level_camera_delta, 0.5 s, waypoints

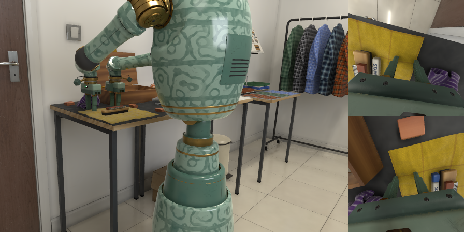R -304 272 1428, 0 100 0, 76 0 -65, 40. L -399 273 1321, 0 100 0, -75 0 66, 40. Base. Camera 1094, 1 22 98, 100 -4 0

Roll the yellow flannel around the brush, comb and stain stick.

R500508499 L501507500 B500500500
